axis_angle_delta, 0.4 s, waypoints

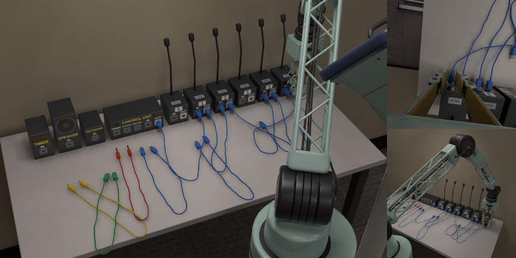R -407 -712 57, 0 0 -100, 100 2 0, 31. Base. Camera 626 729 1317, -28 -70 -65, -93 37 0

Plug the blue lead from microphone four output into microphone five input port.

position: 6.0 3.0 2.8; rotation: 0.31 -0.21 0.93 0.2; gripper: 1.9
base: 0.0 0.0 0.0
